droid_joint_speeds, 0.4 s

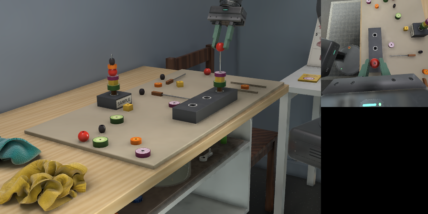R joints -2 28 85 29 78 63, 484 63 199, -17 47 -87, 94 34 0, 28. Torso joints 477. Base. Camera -524 1080 461, 75 -58 -31, -62 -79 -3

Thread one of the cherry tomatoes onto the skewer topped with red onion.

[0.00, 0.19, 0.12, 0.04, -0.27, -0.16, 0.75, 0.000, 0.000, 0.000, 0.000]
